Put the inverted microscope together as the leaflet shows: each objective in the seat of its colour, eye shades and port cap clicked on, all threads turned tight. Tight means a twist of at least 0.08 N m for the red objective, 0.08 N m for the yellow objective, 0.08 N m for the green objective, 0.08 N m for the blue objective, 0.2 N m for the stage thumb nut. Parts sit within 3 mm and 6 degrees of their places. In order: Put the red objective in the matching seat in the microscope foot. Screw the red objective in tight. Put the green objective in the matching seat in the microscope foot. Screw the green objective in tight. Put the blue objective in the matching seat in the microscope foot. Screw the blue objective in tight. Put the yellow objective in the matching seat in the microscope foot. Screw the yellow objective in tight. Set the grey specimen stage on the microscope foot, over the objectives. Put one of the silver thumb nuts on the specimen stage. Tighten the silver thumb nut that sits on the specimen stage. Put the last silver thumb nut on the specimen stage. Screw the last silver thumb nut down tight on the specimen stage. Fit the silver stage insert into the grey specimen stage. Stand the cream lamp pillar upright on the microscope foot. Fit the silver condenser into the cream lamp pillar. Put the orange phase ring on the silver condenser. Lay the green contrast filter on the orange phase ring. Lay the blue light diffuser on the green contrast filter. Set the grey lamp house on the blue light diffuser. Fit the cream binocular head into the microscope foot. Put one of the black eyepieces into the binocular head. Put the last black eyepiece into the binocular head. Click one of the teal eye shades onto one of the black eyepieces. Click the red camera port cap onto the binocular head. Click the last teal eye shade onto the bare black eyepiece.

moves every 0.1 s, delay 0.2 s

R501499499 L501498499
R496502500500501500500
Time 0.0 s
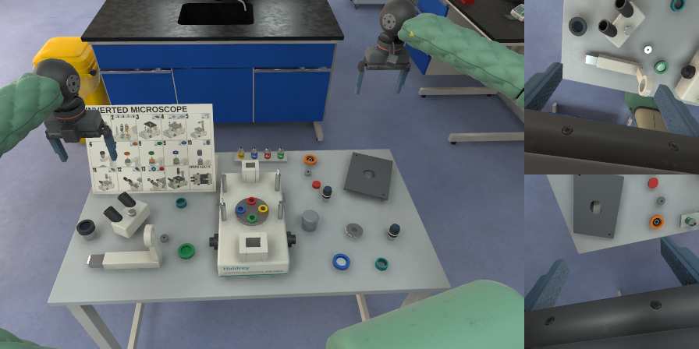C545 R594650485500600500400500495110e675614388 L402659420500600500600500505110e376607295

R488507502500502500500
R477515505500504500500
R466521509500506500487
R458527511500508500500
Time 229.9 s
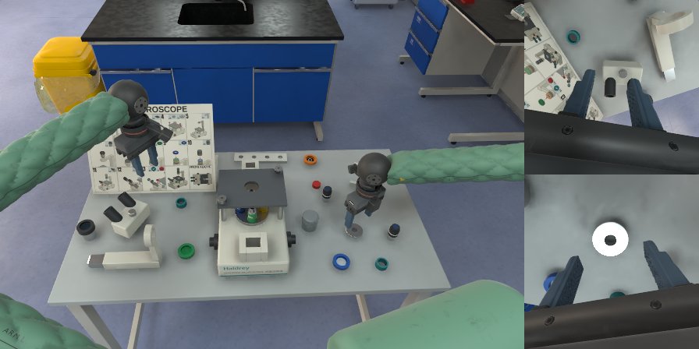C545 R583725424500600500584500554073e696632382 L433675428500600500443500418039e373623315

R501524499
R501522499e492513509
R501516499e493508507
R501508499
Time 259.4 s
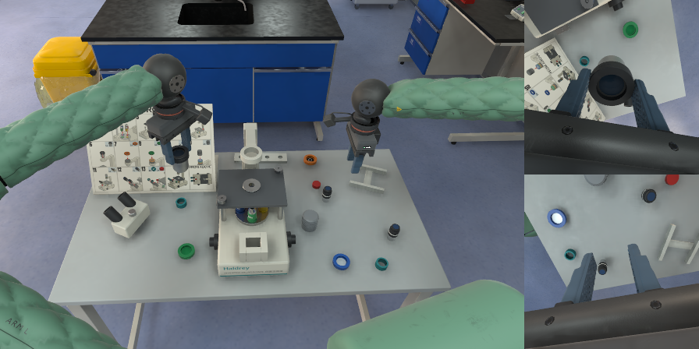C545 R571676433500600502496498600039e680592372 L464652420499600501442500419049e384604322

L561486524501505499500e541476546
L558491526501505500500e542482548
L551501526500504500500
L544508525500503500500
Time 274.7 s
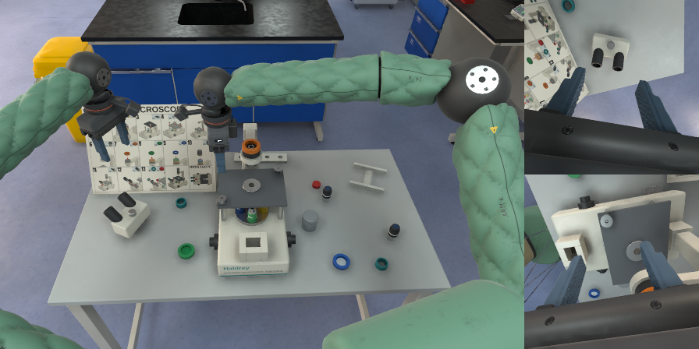C545 R479669422500600501487499599066e601592391 L417658426500600500455500411061e373619309

R470549475499494501504 Le500504506
R473550478500494500500
R474553479500494500500
R476554481500495501500
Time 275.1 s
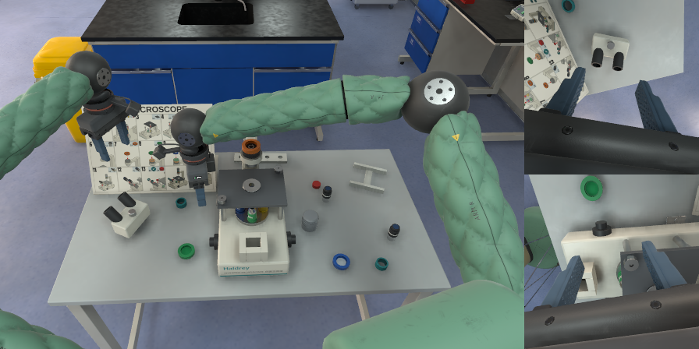C545 R465690413500600500479500598070e587601394 L417658426500600500455500411061e372620309

R480553483500495501500
R484550486500496500500e468533505
R488545489500497500500e472530503 L502498498
R493534493
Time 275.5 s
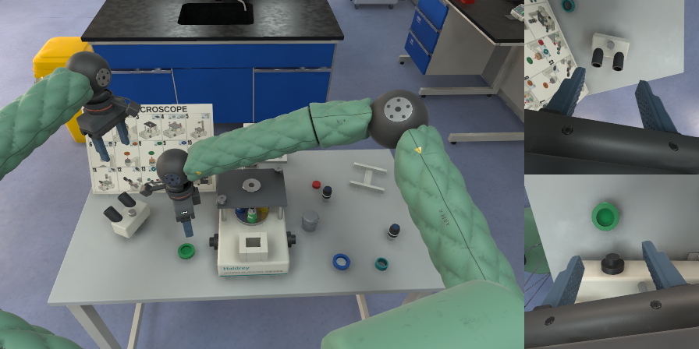C545 R456714406500600500472500596070e575613397 L417658426500600500455500411061e373620309

R497523496500499501500
R500510499
hold
hold
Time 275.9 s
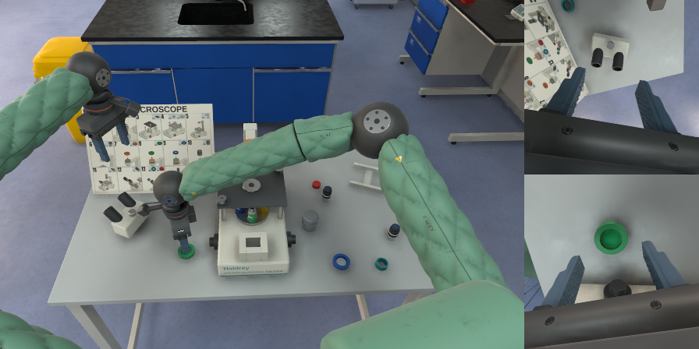C545 R453725405500600500470500595070e570619398 L417658426500600500455500411061e373620309

R501498498
hold
hold
R501507499
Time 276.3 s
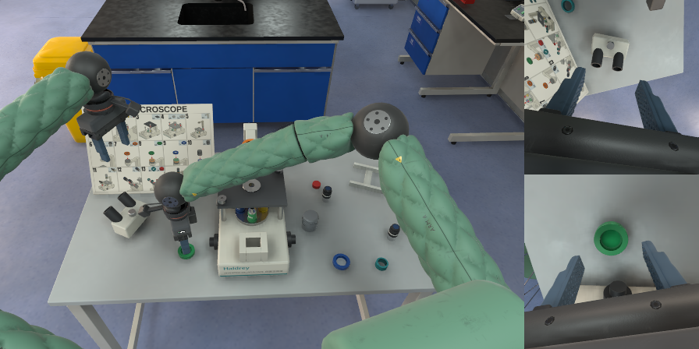C545 R453725404500600500470500595070e570619398 L417658426500600500455500411061e372620309

R501516499
R501523499
R501524499
R501521499
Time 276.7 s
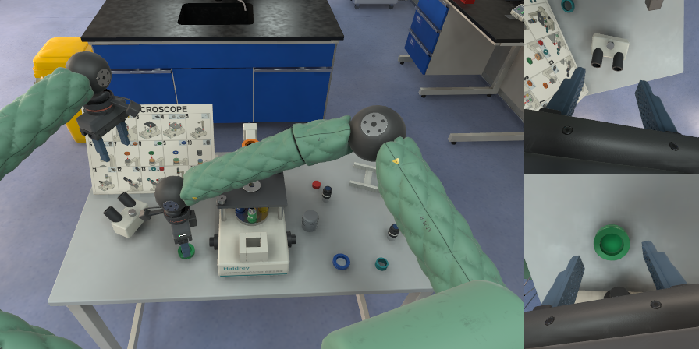C545 R453731404500600500470500595070e569622399 L417658426500600500455500411061e373620309

R501516498
R501509499
R501502499
hold
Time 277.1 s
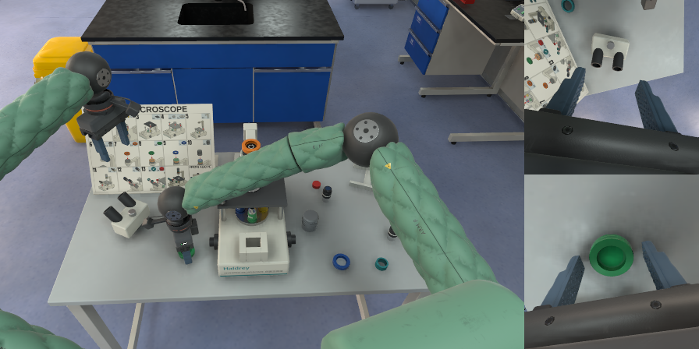C545 R453739404500600500470500595070e568627400 L417658426500600500455500411061e372620309

R501498499501499500468
hold
R501498499500500500500
hold
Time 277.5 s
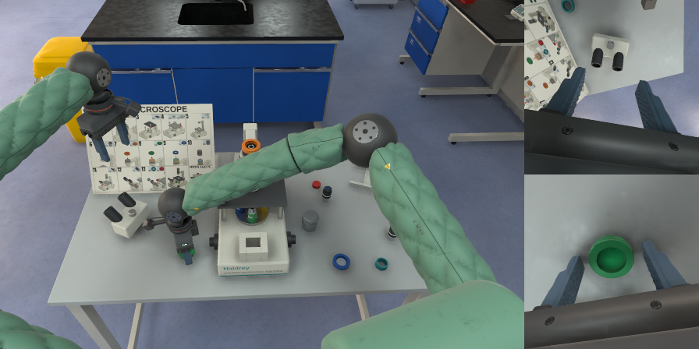C545 R453739404500600500469500595051e567626399 L417658426500600500455500411061e372620309

hold
hold
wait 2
R501487499
R502474500e499492497
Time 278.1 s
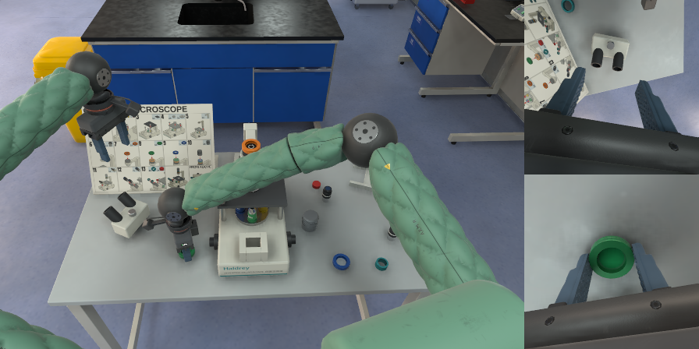C545 R453739404500600500470500595048e567627400 L417658426500600500455500411061e373620309

R505458502500502500500
R508448503500503500500
R513440508500503500500
R518437512500504500500
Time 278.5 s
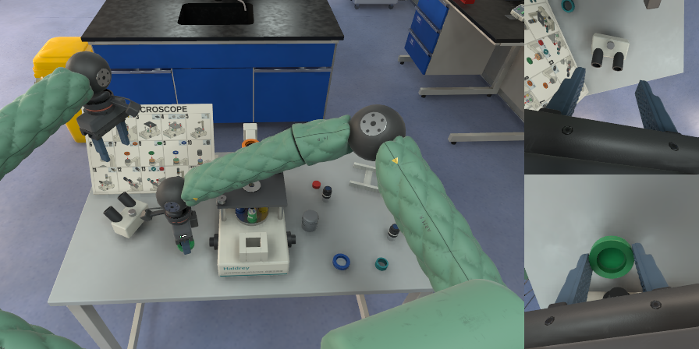C545 R455724405500600500472500596048e572618398 L417658426500600500455500411061e372620309

R523438515500505500500e523475496
R525439516500505500500
R527442517500505500500
R530443519500506499500
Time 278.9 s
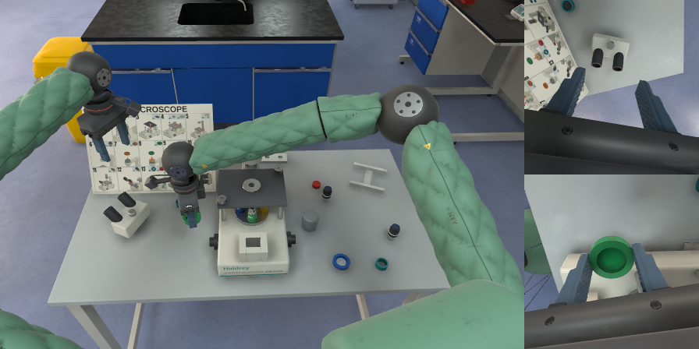C545 R463698411500600501478499598048e584604395 L417658426500600500455500411061e372620309

R533443522500506499500
R534445523501506500500e526482494
R535447524501506500500e525484494
R536447524501505500500e525487495
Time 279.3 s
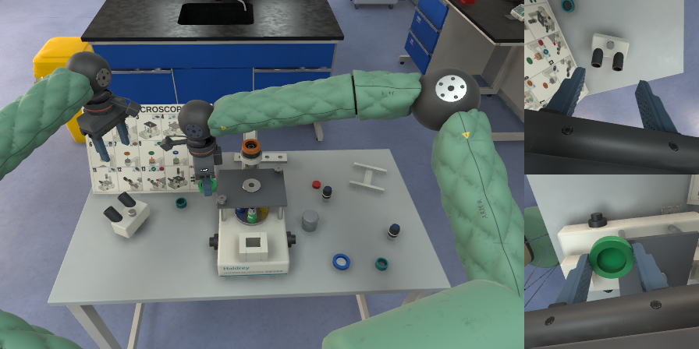C545 R476676420500600501486499599048e599595392 L417658426500600500455500411061e372620309

R537452525500505500500e524491497
R539455527500505500500e523493497
R538467526e520498500
R532482521500502500500
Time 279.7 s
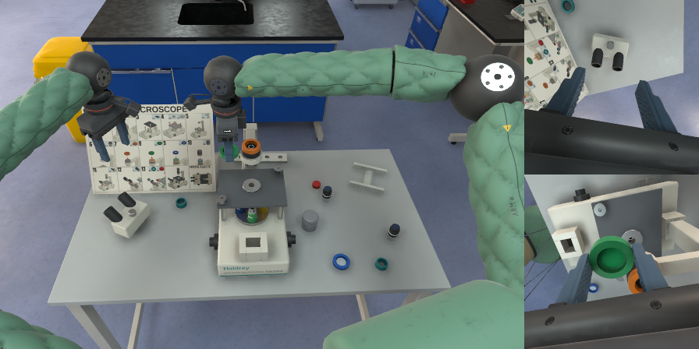C545 R494653432500600501494498600048e613587389 L417658426500600500455500411061e372620309

R522498515
R512509507
R504510501
hold
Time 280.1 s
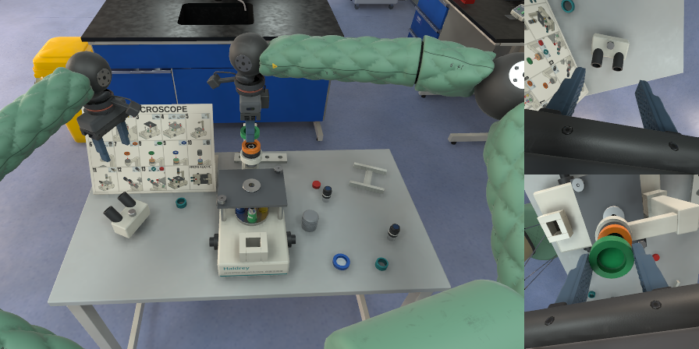C545 R502653437500600501496499600048e620588389 L417658426500600500455500411061e372620308

hold
hold
R502498499500501500500
hold
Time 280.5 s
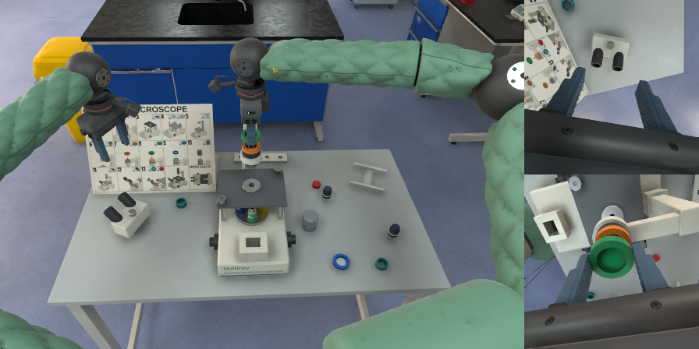C545 R502654437500600501496499600048e620588389 L417658426500600500455500411061e372620308

R501500499
R501501499
R501503500
R502503500
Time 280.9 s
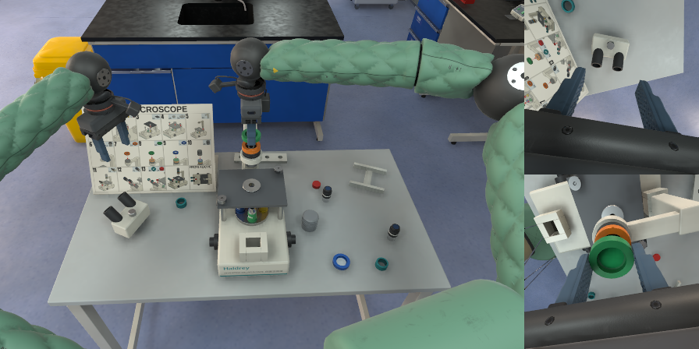C545 R502655437500600501496499600048e620588389 L417658426500600500455500411061e372620309

R502503500
R501503500
R501503499
R501503499
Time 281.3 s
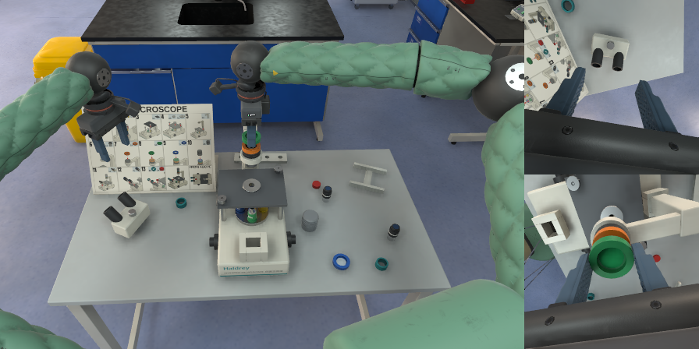C545 R502657438500600501496499600048e620589390 L417658426500600500455500411061e372620308

R501503499
R501504499
R502504499
R502503499
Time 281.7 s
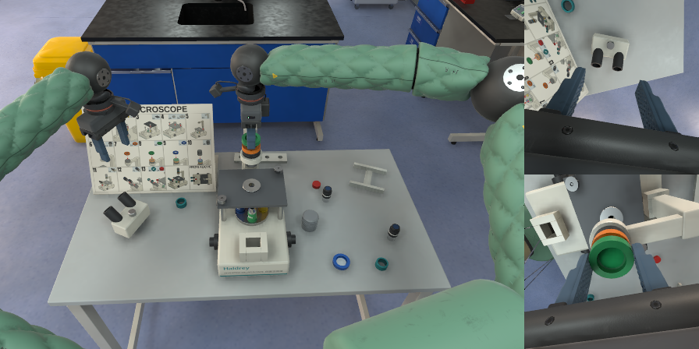C545 R502659438500600501496499600048e620590391 L417658426500600500455500411061e372620308

R502503499
R501502500
R501502501
R501501500
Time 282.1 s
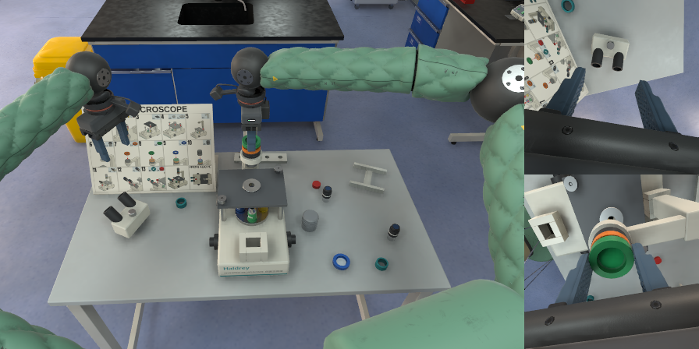C545 R502661438500600501496499600048e620591391 L417658426500600500455500411061e372620308

R502501499501500500500
hold
R501500500
hold
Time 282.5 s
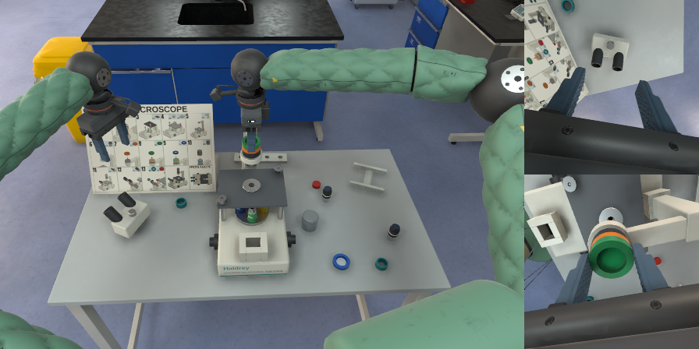C545 R502661438500600502496498600048e620591391 L417658426500600500455500411061e372620309

hold
hold
R501499499500500500500
hold
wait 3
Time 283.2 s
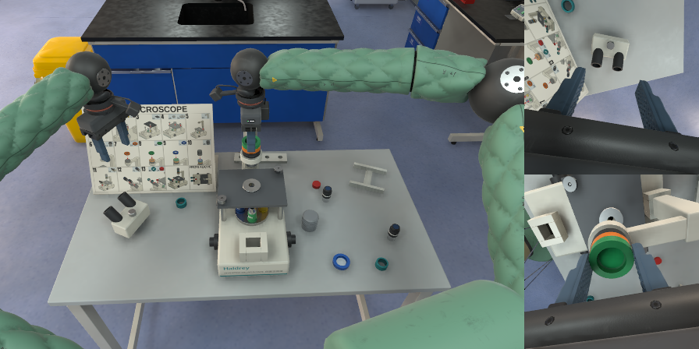C545 R501661438500600501496499600048e620591391 L417658426500600500455500411061e372620309

R501498499
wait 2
R502499498500500500513
hold
R501498499
hold
R501496499
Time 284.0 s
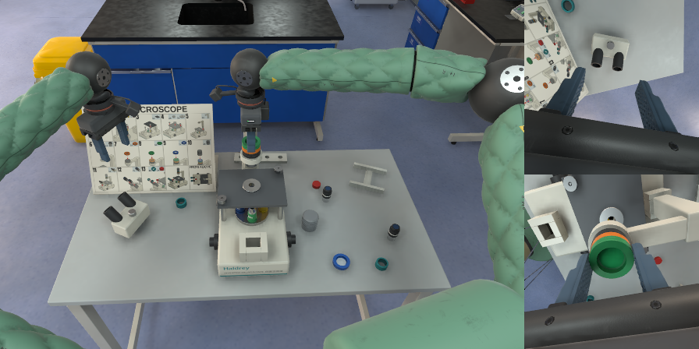C545 R502661438500600501496499600061e620591391 L417658426500600500455500411061e372620308

R502489499501500500500
R504480498
R511478493500499500500
R520483487
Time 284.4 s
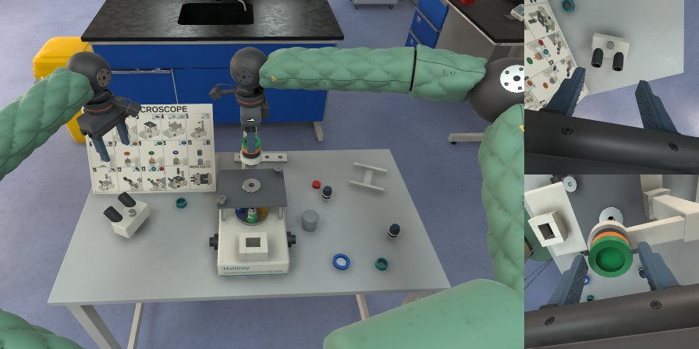C545 R502658438500600502496498600061e620590390 L417658426500600500455500411061e372620308

R533498480500498500500
R541515476500497500503e535502498
R545528473500496500500e539507500
R544532473499496500500e538511501
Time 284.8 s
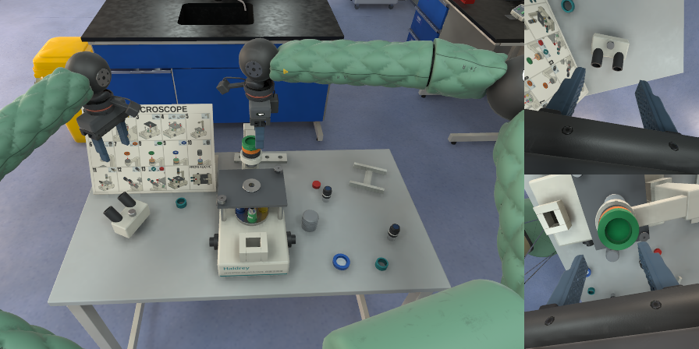C545 R511655432500600502494498600061e633587387 L417658426500600500455500411061e372620309

R544536473499495500500e537514502
R543538474499495500503e536516502
R542539474499495500500e535518502
R542540474499495500500e533519502
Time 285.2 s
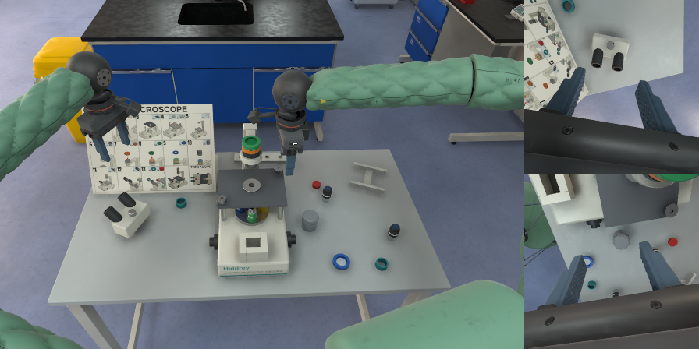C545 R529670421500600502487498599067e651591385 L417658426500600500455500411061e372620308

R541541475500495500500
R541543475500494500503
R540545476499495500500e528523502
R538544477499495499500
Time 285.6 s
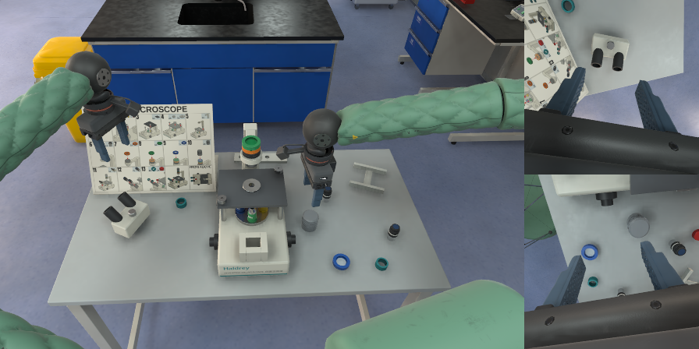C545 R546687410500600501480499598070e667598384 L417658426500600500455500411061e372620308

R536546478499496499500
R533547479500496500500e520526504
R528546483500497500500e515523505
R522541487500497500500e509522507
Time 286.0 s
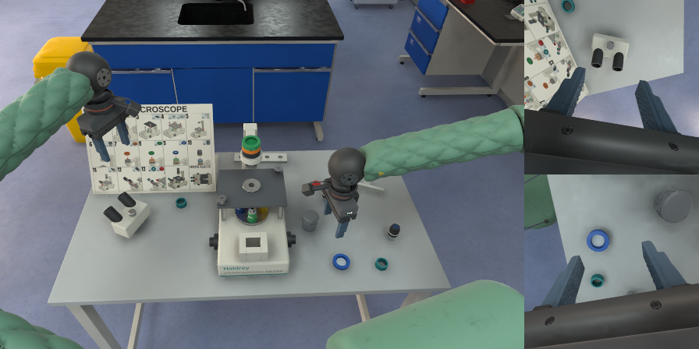C545 R561707400500600500474500596070e678607383 L417658426500600500455500411061e372620308

R512531492e502520510
R506522495e498515509
R502510498e496507506
R502503499
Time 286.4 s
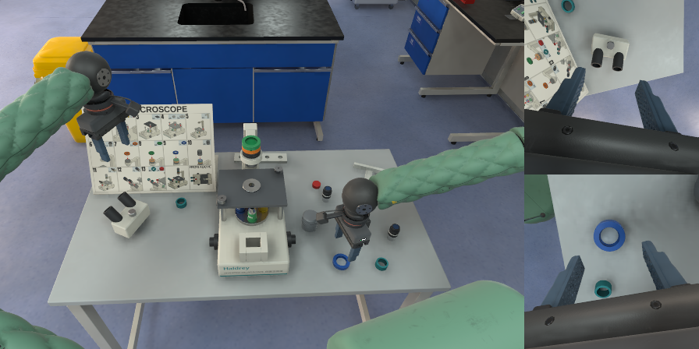C545 R568724396500600500470500595070e681614385 L417658426500600500455500411061e372620308

hold
hold
R501507498500499500500
R500516498
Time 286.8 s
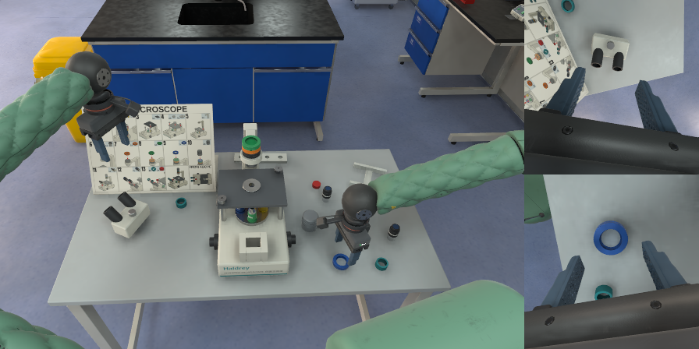C545 R568725396500600500470500596070e681614385 L417658426500600500455500411061e372620308

R500523498
R500524499
R501522499e492514511
R501516499500500501500e493510508
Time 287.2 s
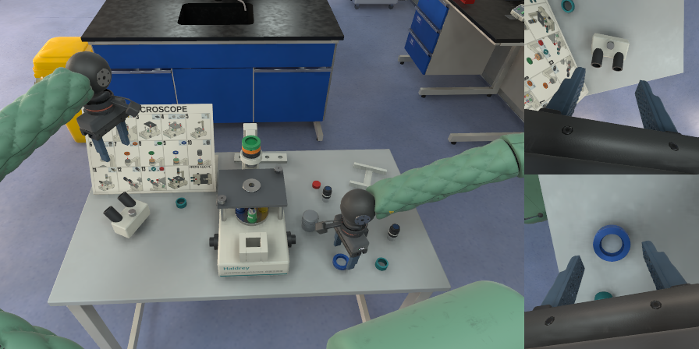C545 R568732395500600500469500595070e679619389 L417658426500600500455500411061e372620309

R501508499
hold
R501499499
R501499499500500500468
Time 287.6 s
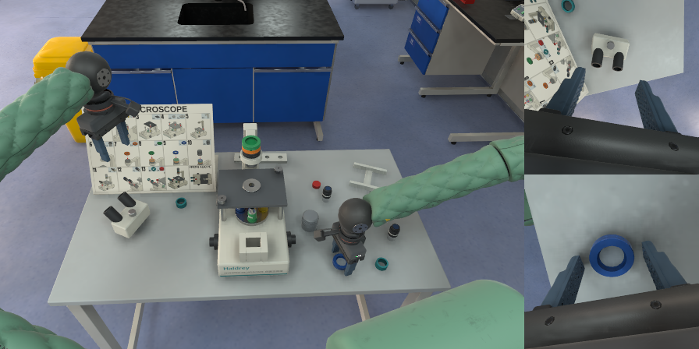C545 R568738395500600500469500595070e678621390 L417658426500600500455500411061e372620308

hold
hold
hold
hold
